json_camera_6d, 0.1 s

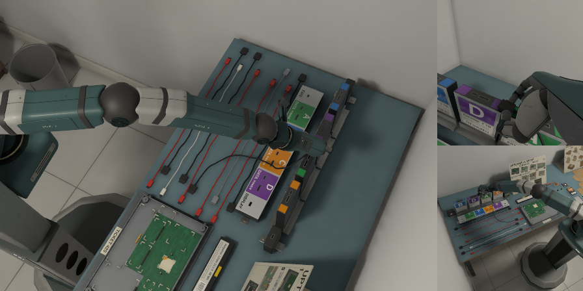R 275 -3 1417, 29 3 96, 87 42 -28, 10, tips 19 29 107, 18 63 108, 6 45 63. Base. Camera 1431, -7 -44 -89
{"arm": {"position": [0.275, -0.003, 1.417], "rotation": [0.406, -0.908, -0.101, 0.865, 0.417, -0.278], "gripper": 0.010, "thumb": [0.019, 0.029, 0.107], "index": [0.018, 0.063, 0.108], "middle": [0.006, 0.045, 0.063]}, "base": [0.000, 0.000, 0.000]}

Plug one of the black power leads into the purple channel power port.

{"arm": {"position": [0.277, -0.004, 1.417], "rotation": [0.421, -0.887, -0.189, 0.832, 0.461, -0.308], "gripper": 0.007, "thumb": [0.018, 0.030, 0.106], "index": [0.018, 0.060, 0.106], "middle": [0.006, 0.044, 0.066]}, "base": [0.000, 0.000, 0.000]}
